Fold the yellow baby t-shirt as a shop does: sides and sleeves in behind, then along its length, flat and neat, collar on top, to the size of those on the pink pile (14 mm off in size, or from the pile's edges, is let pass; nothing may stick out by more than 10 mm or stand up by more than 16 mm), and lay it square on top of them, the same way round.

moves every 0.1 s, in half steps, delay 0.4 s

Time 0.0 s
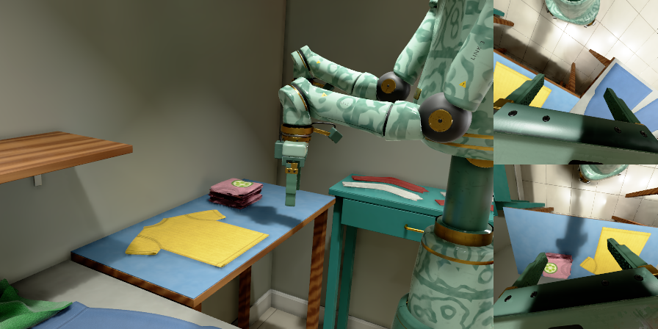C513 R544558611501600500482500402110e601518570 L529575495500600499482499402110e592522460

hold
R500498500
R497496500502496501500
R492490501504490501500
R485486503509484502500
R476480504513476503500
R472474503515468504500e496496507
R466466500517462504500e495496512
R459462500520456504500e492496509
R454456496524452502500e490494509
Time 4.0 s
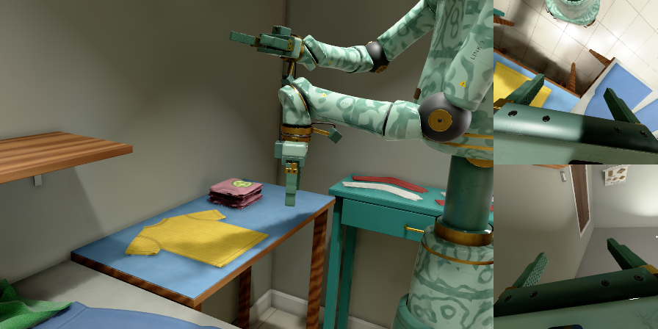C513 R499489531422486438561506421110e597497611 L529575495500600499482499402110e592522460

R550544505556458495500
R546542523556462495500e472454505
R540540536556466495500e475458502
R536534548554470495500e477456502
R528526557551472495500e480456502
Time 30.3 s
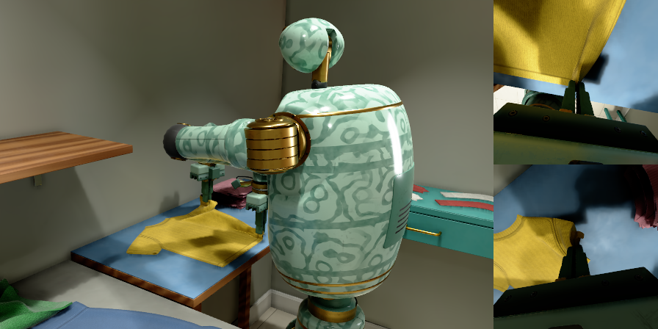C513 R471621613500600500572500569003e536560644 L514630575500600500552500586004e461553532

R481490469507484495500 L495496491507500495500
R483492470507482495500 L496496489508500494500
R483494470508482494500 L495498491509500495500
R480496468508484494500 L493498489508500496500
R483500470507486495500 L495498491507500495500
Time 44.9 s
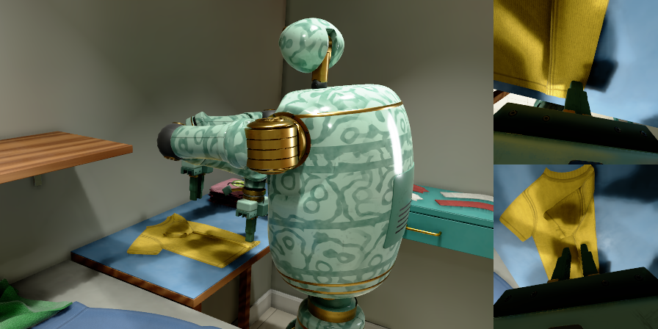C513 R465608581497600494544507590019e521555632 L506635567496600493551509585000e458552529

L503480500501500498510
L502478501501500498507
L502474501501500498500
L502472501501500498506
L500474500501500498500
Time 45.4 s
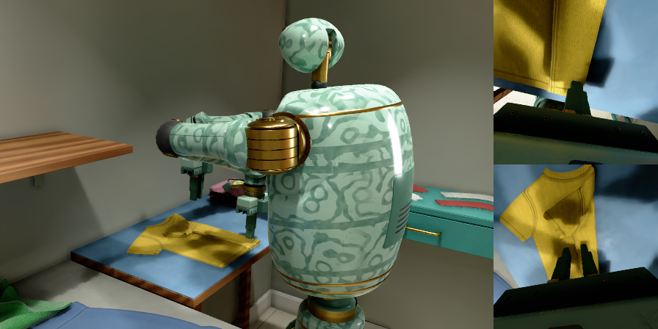C513 R465608581497600494544507590019e521555632 L507631567496600494551507586000e457550529

L501482498
hold
hold
hold
hold
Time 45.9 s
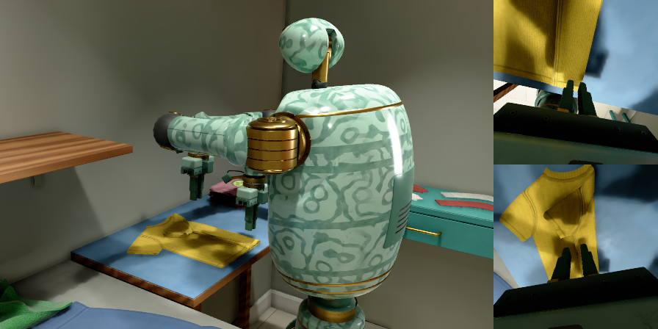C513 R465608581497600494544507590019e521555632 L507624568497600495551505586010e456545528

hold
R497496497488500508500
R495494496476502514497
R495492496472502515500 L502500501
R494492495473502517500
R494492495474502515500
R495490496473502514500
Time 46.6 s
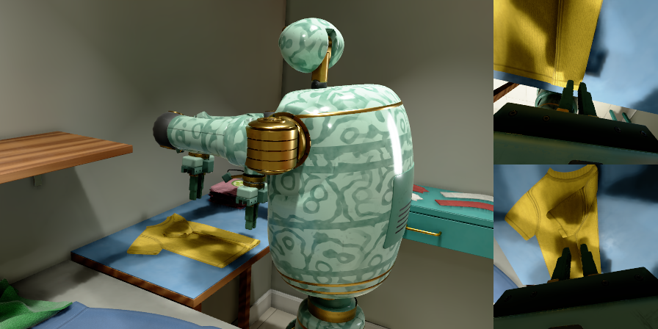C513 R464607580493599488544514589019e522556633 L507624568497600495551505586010e456545528

R494490498472502515500
R494490498472502515497
R494490495472502515500
R494490495473502517500
R495490496473502517500
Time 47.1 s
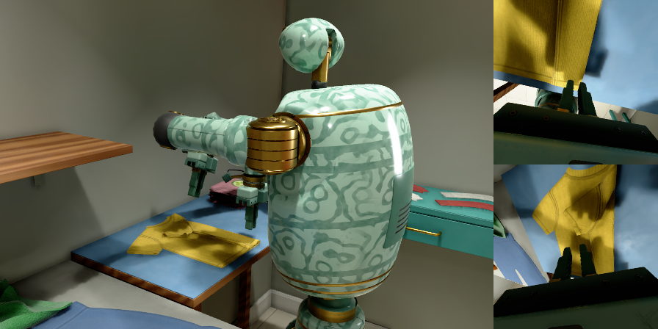C513 R463605580481592466542540582016e533565639 L507624568497600495551505586010e456545528

R497488497473502514500
R496488499473502514500
R494488498472502515496
R494488498473502517500
R496488499473502517500
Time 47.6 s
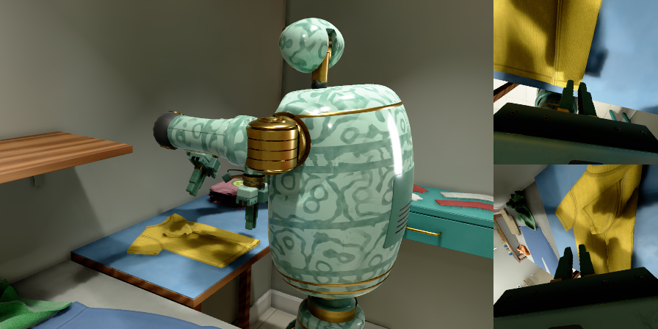C513 R461603579467576443536565567013e543575641 L507624568497600495551505586010e456545528

R496488499472502515500
R497488497476502514500
R498492499485502508500
hold
hold
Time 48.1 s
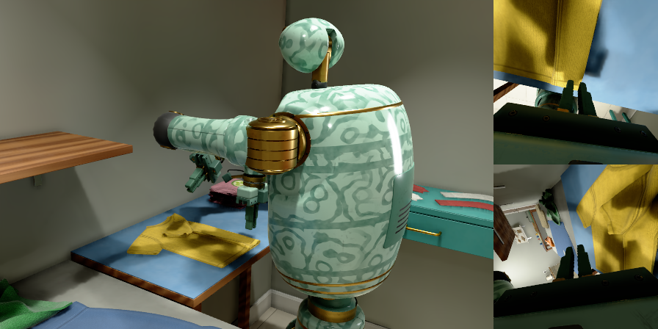C513 R460599579456550426525586544009e551585639 L507624568497600495551505586010e456545528

hold
Le495520493
Le491556482
Le494580476
L500498500e500586474
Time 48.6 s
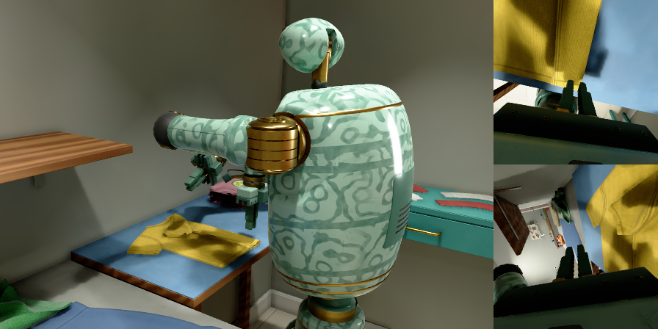C513 R459598579452541422521591535009e554589637 L507624568497600495551505586010e456545528

Le508584475
L502500501502500501500e515582476
Le522580477
Le528576479
Le532570480
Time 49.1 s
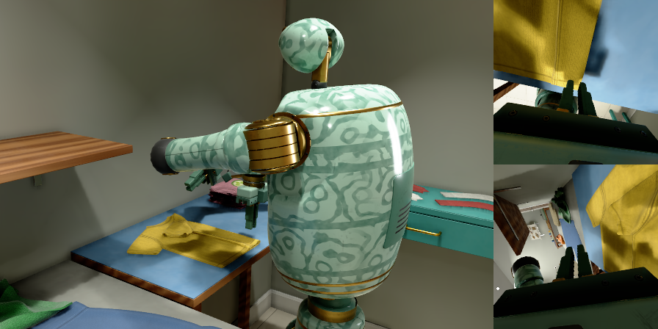C513 R459598579453541422521591535009e554589637 L507624568498600495551505586010e455560523

Le524546486
L500498500
hold
hold
hold
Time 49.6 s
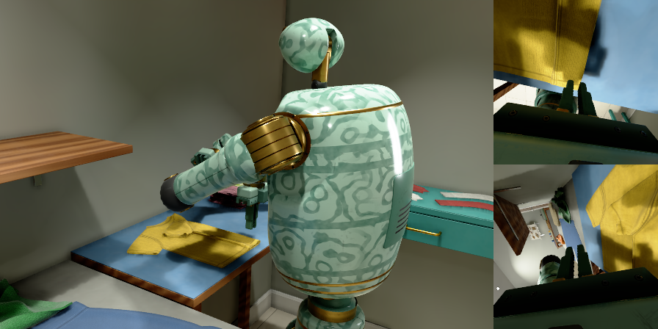C513 R459598579453541422521591535009e554589637 L507624568498600495551505586010e462582517

R502502504511500493500 L476496482501496498504
R507506511521500487503 L450492466504492498500
R504508514526500485503 L442490460504490498500e460502441
R507508514526500485496 L444490461503488497500e465500439
R508508515524500484500 L444490461501488498500e467496439
R506506515523500485500 L447490464503490500500
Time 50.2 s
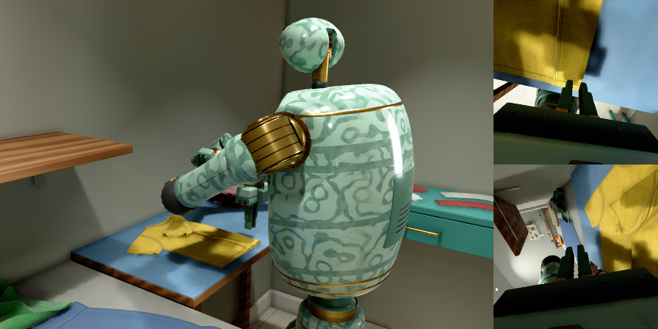C513 R460598579453544423523590538009e554588638 L505624567497600496550505586014e461583515

R504504508515500492500 L468494476
R503500503 L491498492500498500500
hold
hold
hold
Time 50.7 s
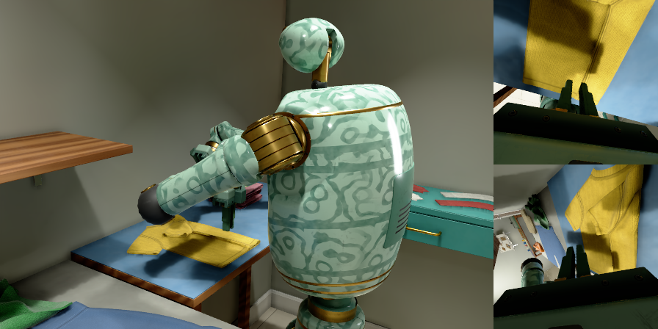C513 R461601583461567436535575557005e549578642 L489621556499600499541501591014e452583497

hold
hold
R503502505511500493500 L476496482500496500500
R505508512521500487505 L449492468501490498500
R501512511527500483505 L433494471501486498500
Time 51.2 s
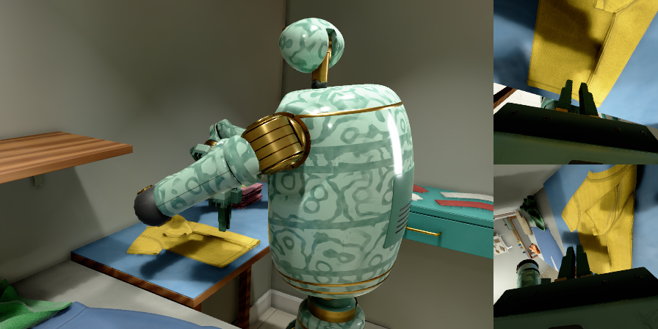C513 R461601584462569438535573559005e548577643 L488621555499600499540501591014e451583496

R498516509527500483490 L429500480501484498503e492502447
R497518510524500484500 L425502484500484500500e496504452
R497520510527500483500 L425502484499484502503e495500459
R496518507527500483500 L425502484500484500500
R496516507526500485500 L425502484500484500500
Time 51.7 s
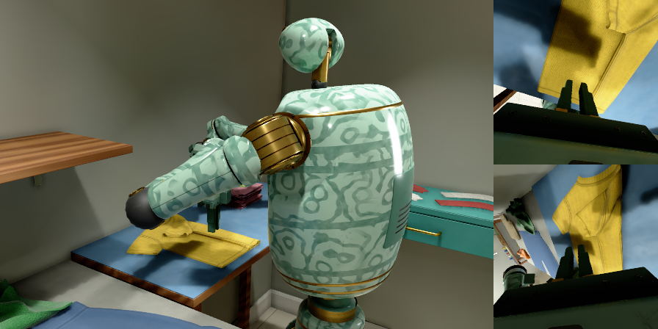C513 R462603586468579448541561568010e544572643 L479620550500600500534500594014e448581487

R497518510526500485500 L426502483500484503500
R495518509526500485500 L429502485500486503500
R490522502523500485500 L437510492500486500500
R484530494520500488500 L449516499500486500503
R481534492518500491500 L455520504500486500500
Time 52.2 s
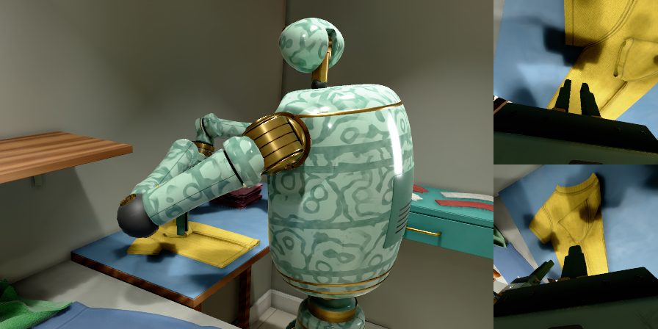C513 R461608588481593469548536580000e534565640 L457621545501600500519500598018e447581476

R479532493516500490500 L455520504502486501500e509516508
R481530495516500490500 L455520504502486501500
R482530493515500492500 L459520502499488502500
R488526495511500496500 L476520501499492502500
R495524496 L494520501502498501500
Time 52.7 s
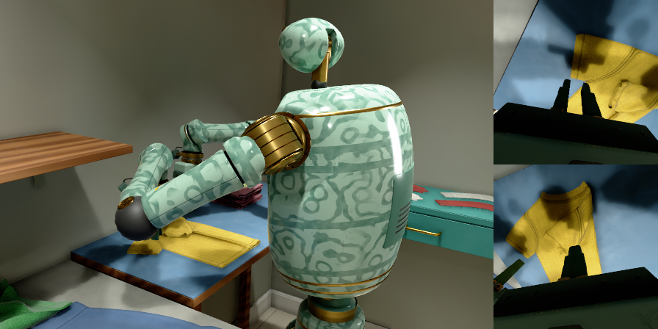C513 R457616588494599489551513585000e522562632 L441624543501600500506500600021e447582473

R497522497500500500500 L502520501
R497518497 L502518501
R498512499 L500512500
hold
hold
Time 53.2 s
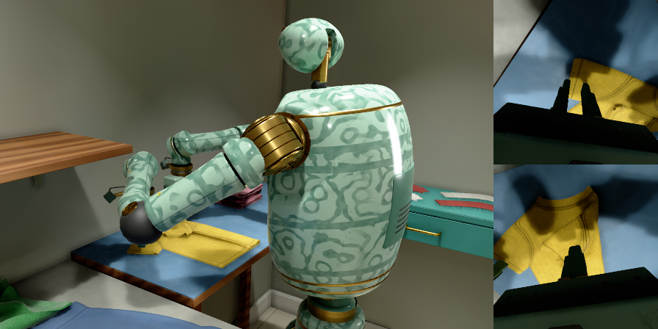C513 R453624587500600500551500586000e516563623 L432630544500600500497500600021e450585475

L503498500
R501498498
L501502498
L500504500
L500504500
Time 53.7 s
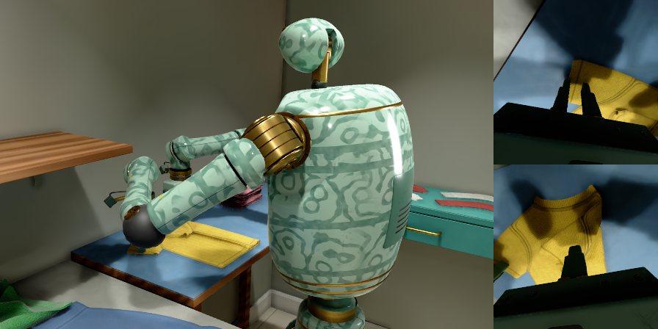C513 R452627587500600500551500586000e515565622 L432633544500600500497500600021e451587475

L501504498
L501504498
L502504501
L502506501
L501506498
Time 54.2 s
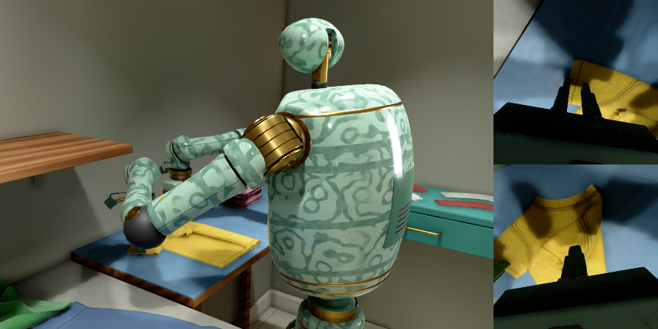C513 R452627587500600500551500586000e515565622 L432634544500600500497500600021e451587475

L501504498
L501506498
hold
hold
L501504498
hold
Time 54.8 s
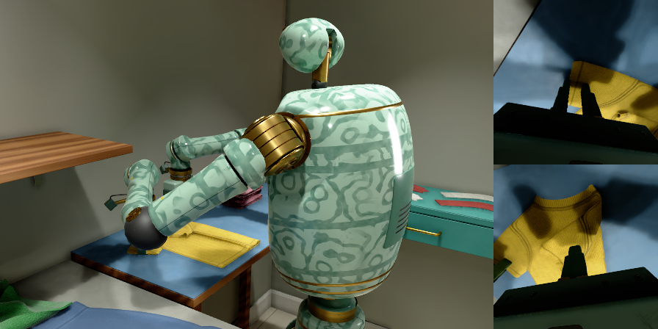C513 R453627587500600500551500586000e516565622 L432635544500600501497499600021e451588475

hold
L501504498500500500496
L502504501
L502504504500500500496
L502506504
L502504504500500500496
L502504504
L501504506498500499497
L501504506
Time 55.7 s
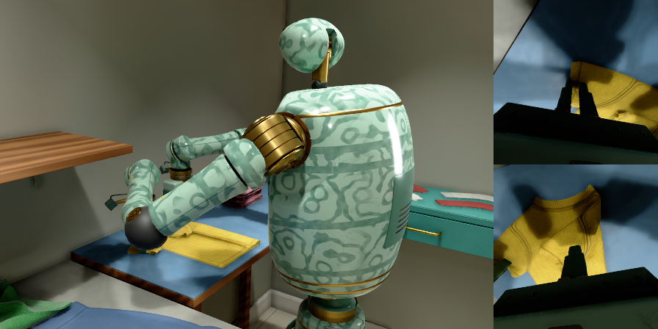C513 R453627587500600500551500586000e515565622 L432635544500600501497499600014e451588475

L502504504500500500495
L502504504
hold
hold
hold
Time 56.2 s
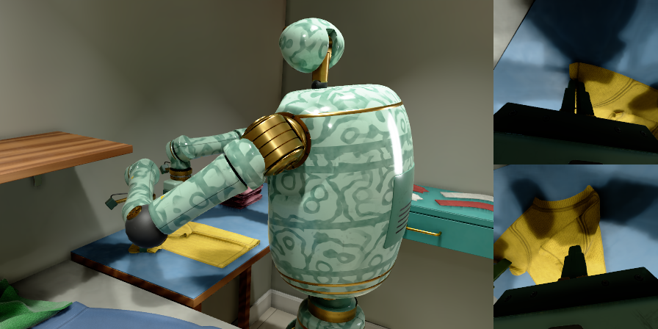C513 R453627587500600500551500586000e515565622 L432635546500600500497500600002e451587477

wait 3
R500506500
R498514499
R500518497
R501518496
R500516497
R498514499
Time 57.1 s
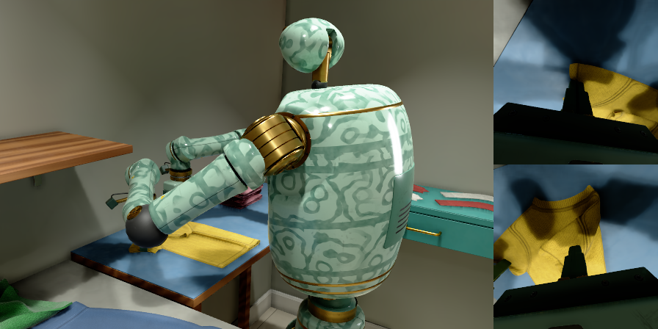C513 R453628587500600500551500586000e516565622 L432635546500600500497500600002e451588477

R500508500
hold
R500500500
hold
hold
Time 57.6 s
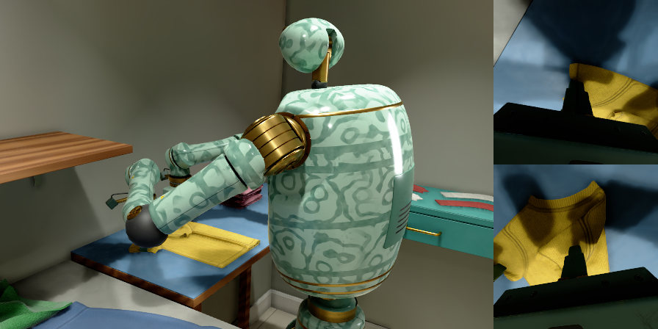C513 R452632586500600500551500586000e516568620 L432635546500600500497500600002e451588477

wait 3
R500500500
R500502500
hold
hold
R501502498
hold
hold
R500500500
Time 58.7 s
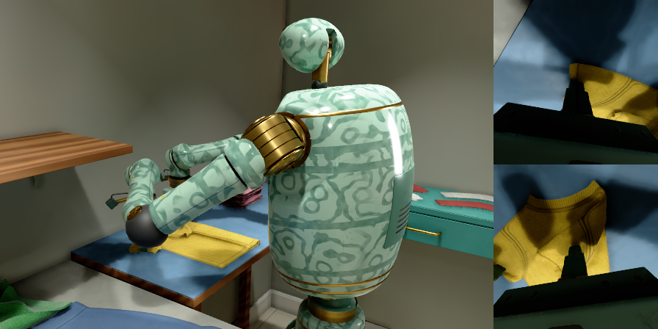C513 R452633586500600500552500586000e516568620 L432635546500600500497500600002e451588477

hold
R500502503
R502502507
R504502508
R504502508
R502500510
R501500508
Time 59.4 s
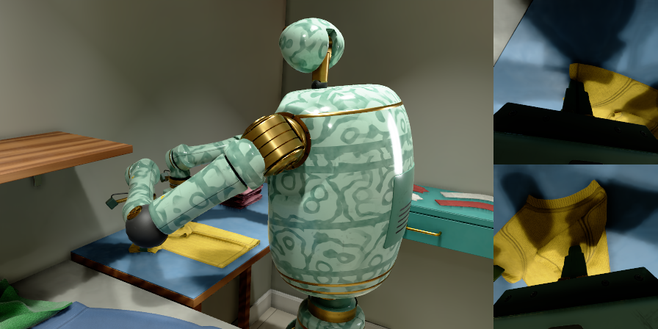C513 R452633586500600500552500586000e516569620 L432635546500600500497500600002e451588477

R502502507
R504502508
R504500508
R501502508
R501502508
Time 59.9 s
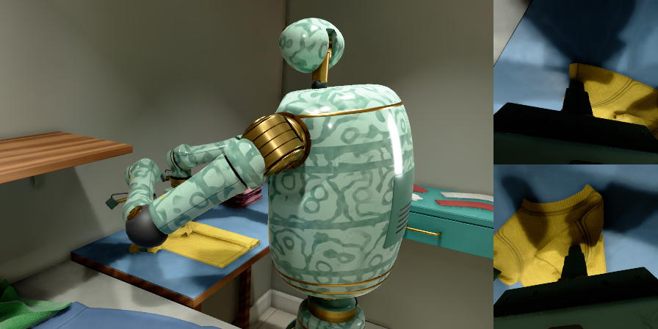C513 R453634589500600500551500586000e517569621 L432635546500600500497500600002e451588477

R502502510
hold
hold
R500500500
hold
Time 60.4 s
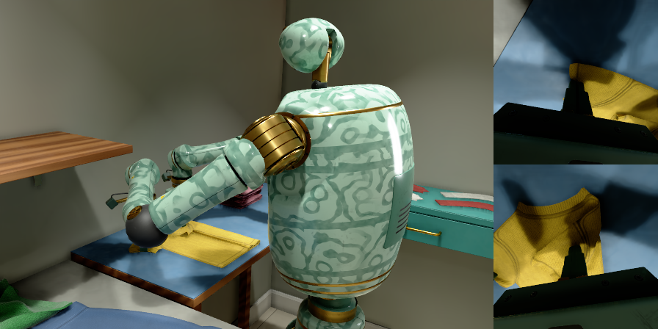C513 R453634591500600500552500586000e518569622 L432635546500600500497500600002e451588477

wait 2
R502500501
R502500504
R502502507
R504502508
R504500508
R502500507
R502502507
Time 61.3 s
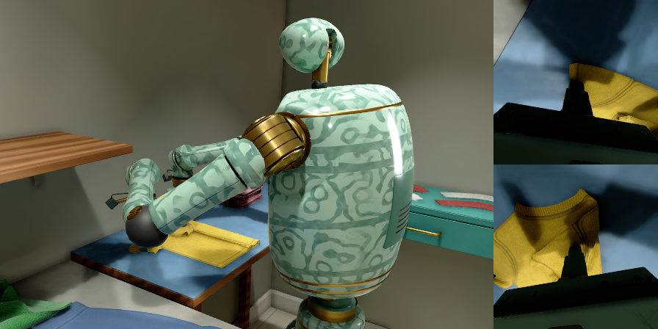C513 R454634592500600500551500586000e518569623 L432635546500600500497500600002e451588477

hold
hold
hold
hold
R500488500
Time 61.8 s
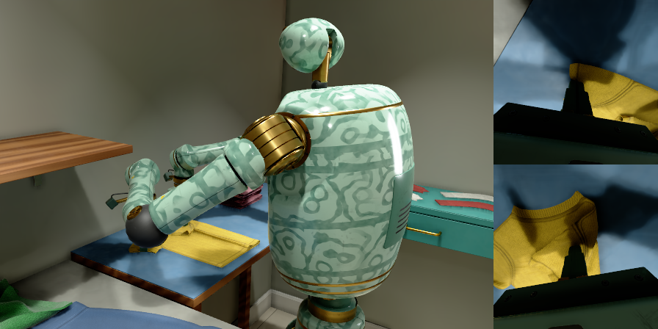C513 R454635594500600500551500586000e519570624 L432635546500600500497500600002e451588477

R500478500
R500474500
R503474497500500500510
R508470484500500500507
R517468470500500500506
R519468464
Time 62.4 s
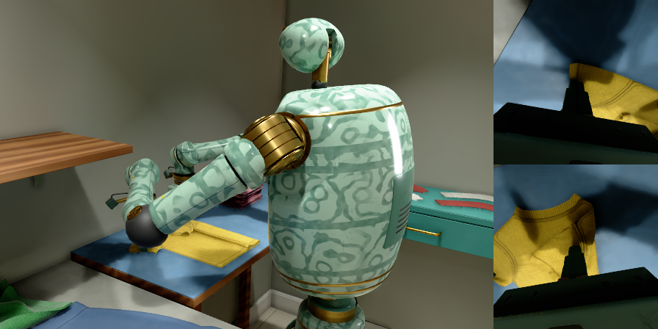C513 R454632594500600500552500586000e519568625 L432635546500600500497500600002e451588477

R522468461501500498504
R528480448
R531494435
R534500427
R534500427500500500505
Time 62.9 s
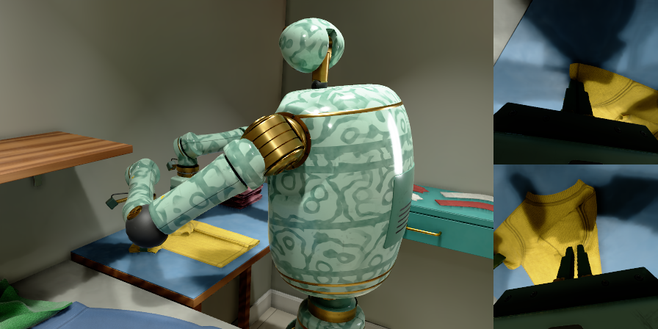C513 R457624589499600500552500586007e519564627 L432635546500600500497500600002e451588477

R536500428
R532500433
R520500460498500499500
R506500487
R501500498
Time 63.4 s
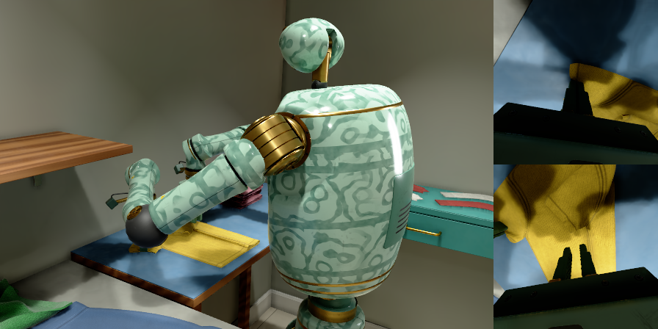C513 R467622569500600501552499586016e516562624 L432635546500600500497500600002e451588477

hold
hold
R514500470500500500503
R530500439500500500505
R534500427
R534498427500500500503
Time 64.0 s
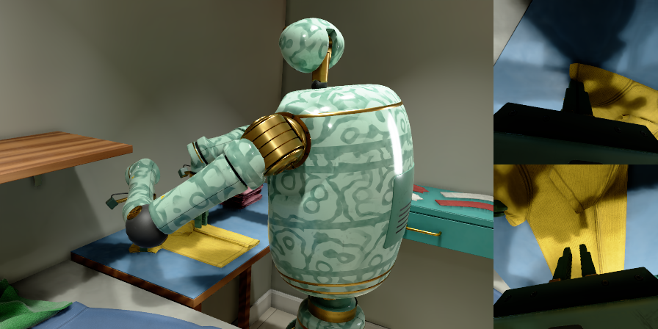C513 R471622562500600500552500586016e513562620 L432635546500600500497500600002e451588477

R534500427
R533502429
R529512441
R524522455
R522526461
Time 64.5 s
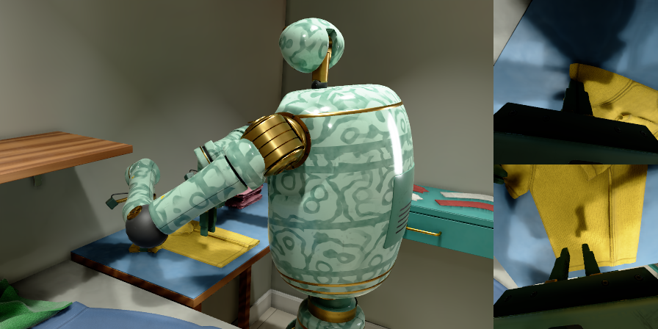C513 R478622547500600501552500586024e509562612 L432635546500600500497500600002e451588477

R519526461
R512526476
R504522493e508526494
R500522500e510524500
R502520501
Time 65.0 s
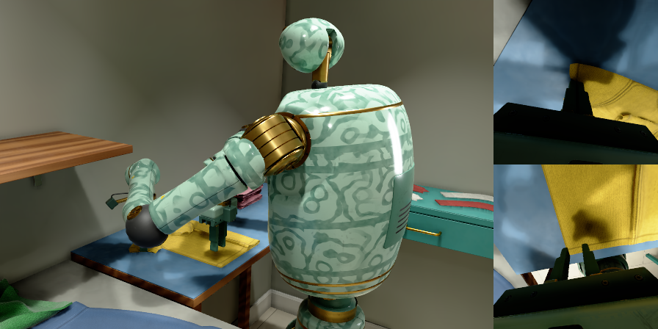C513 R486626532500600501552499585024e505564601 L432635546500600500497500600002e451588477

R500512500
R500504500
hold
hold
R500500500
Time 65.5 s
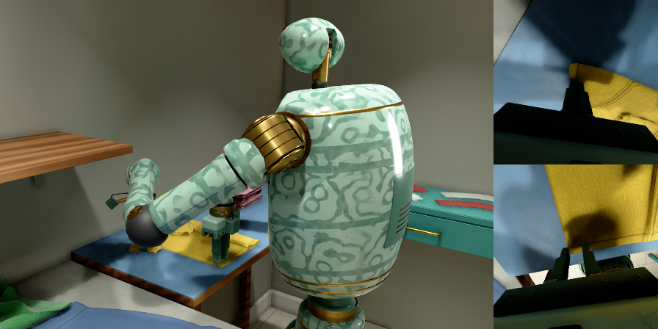C513 R488632529500600501552500586024e506569598 L432635546500600500497500600002e451587477

R499502502
R500504503
R500504503
R499504502
R499504502
R500504500
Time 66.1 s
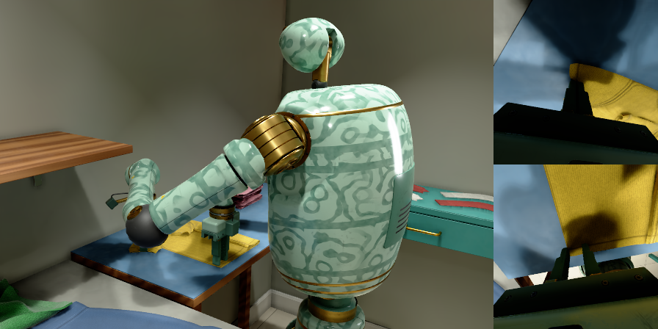C513 R487633529500600500552500586024e507570598 L432635546500600500497500600002e451587477

R500506500
R500506500
R500504500
R500504500
hold
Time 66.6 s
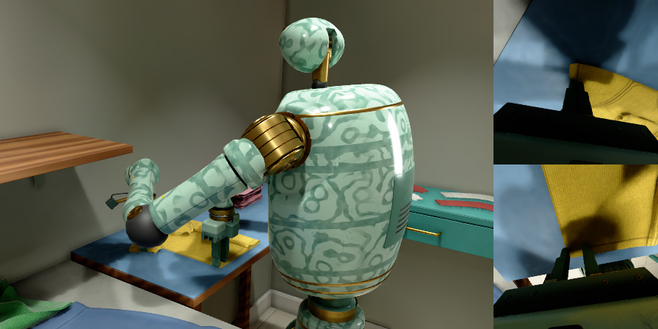C513 R487635530500600500552500586024e507571599 L432635546500600500497500600002e451587477

L500506500
hold
L501504498
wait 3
R502504501500500500495
R502504504
R502504504499500502496
R502504504
R503504505500500500496
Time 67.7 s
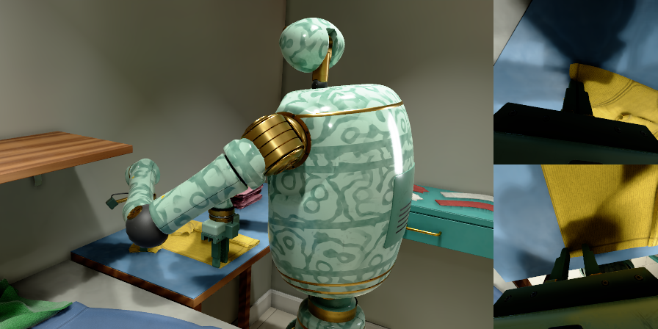C513 R487635530500600501552499586024e507571598 L432635546500600500497500600002e451588477

R503506505
R503504505500500500497
R503504505
R503506505500500500497
R503504505
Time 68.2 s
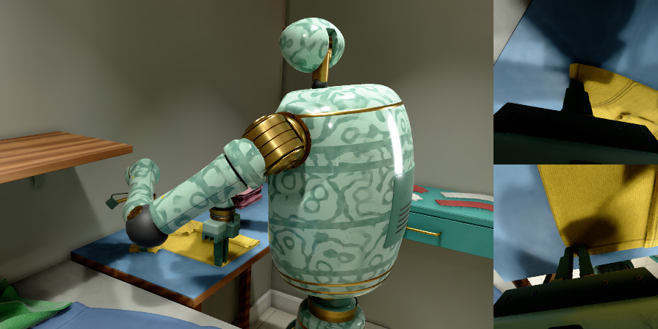C513 R488635530500600500552500586012e507571600 L432635546500600500497500600002e451588477

R503504505
hold
hold
hold
hold
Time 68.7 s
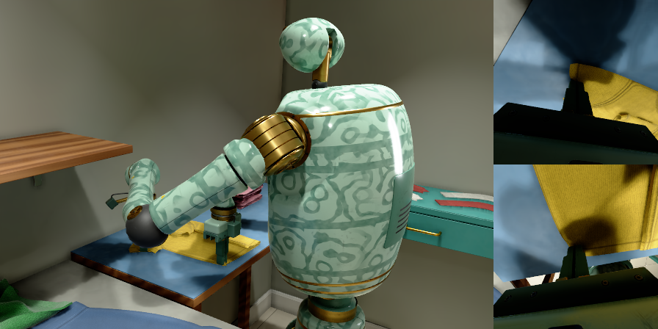C513 R488635531500600500552500586002e508571601 L432635546500600500497500600002e451588477

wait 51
R502500501 L502490501500506500500
R502496501501500498500 L502476501498512499500
R502492501 L503468505498514499500
R503490503 L505468507500516500500
R503488503 L508468509500518500500
R502488504 L508470512500516500500
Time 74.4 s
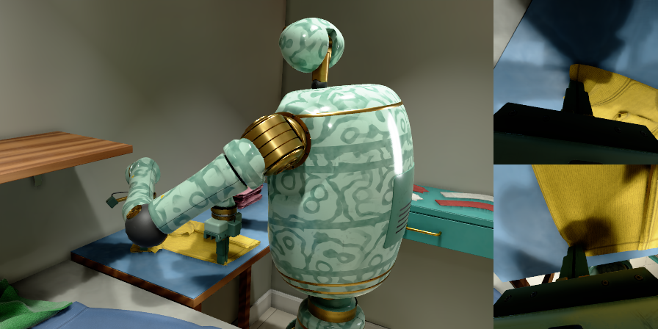C513 R489635532500600500552500586002e508571601 L432634546500600500501500600002e451587477

R503490505 L508470515500516500500
R505492507 L512472517500516500500
R506492505 L513472519500516500500
R506490505 L515474520500518500500
R505492507 L515476523500518500500
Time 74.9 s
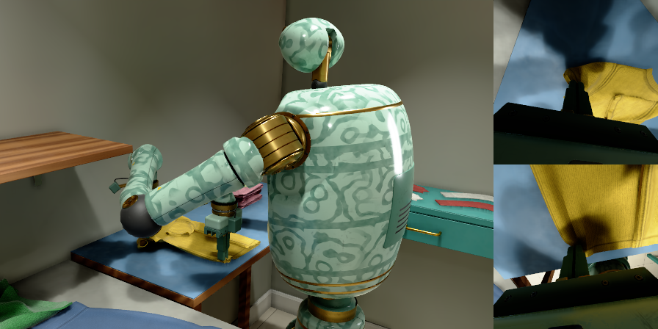C513 R489632533500600500552500586002e507569602 L434625549500600500516500599002e448583479

R506494508 L516480524500516500500
R506494508 L517482527500516500500
R506494508 L516484524500516500500
R503496505 L511490515
hold
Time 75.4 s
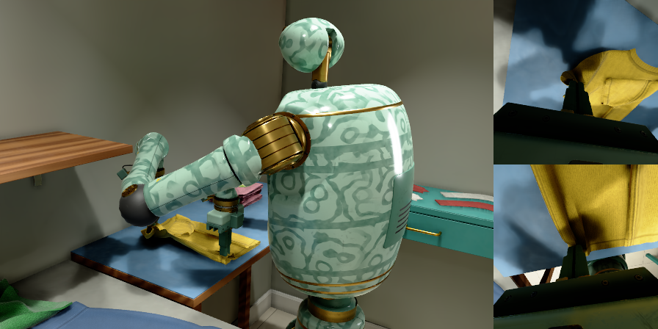C513 R490630535500600500552500586002e507567604 L437618555500600500532500595002e446579485

hold
L500500500
hold
L502498501500502500500
hold
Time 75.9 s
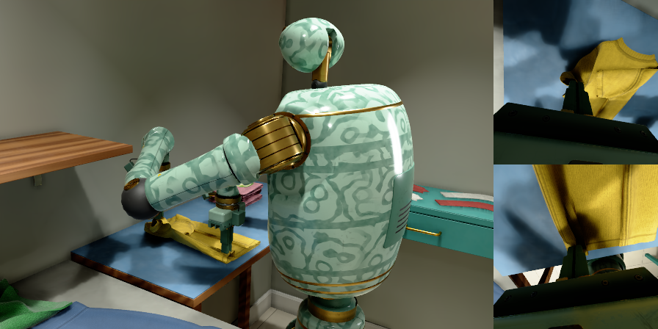C513 R491629536500600500552499586002e508566606 L440616559500600500540500592002e446577489

hold
R505498504 L508496512500506500500
R506496508 L516492524500514500500e507502526
R507496511 L520490529500516500500e510502532
R508496509 L521492531500516500500
R508498509 L520496529500518500500
